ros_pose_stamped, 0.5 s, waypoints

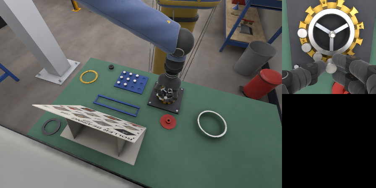R 632 -84 84, 1 0 -100, 27 96 1, 9, tips 0 -16 177, 15 14 178, -15 16 178. Base. Camera 1048 -172 707, -56 -6 -83, -11 99 0
pose: {position: {x: 0.6323, y: -0.0840, z: 0.0838}, orientation: {x: 0.137, y: 0.991, z: 0.002, w: 0.003}}
gripper: {position: 0.0087}
thumb: {thumb_x: 0.0000, thumb_y: -0.0160, thumb_z: 0.1768}
index: {index_x: 0.0152, index_y: 0.0141, index_z: 0.1780}
middle: {middle_x: -0.0152, middle_y: 0.0163, middle_z: 0.1781}
base: {forward: 0.0000, left: 0.0000, turn_left: 0.000}

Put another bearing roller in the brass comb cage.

pose: {position: {x: 0.6320, y: -0.0839, z: 0.0686}, orientation: {x: 0.137, y: 0.990, z: 0.006, w: 0.006}}
gripper: {position: 0.0000}
thumb: {thumb_x: 0.0000, thumb_y: -0.0126, thumb_z: 0.1754}
index: {index_x: 0.0152, index_y: 0.0116, index_z: 0.1774}
middle: {middle_x: -0.0152, middle_y: 0.0134, middle_z: 0.1773}
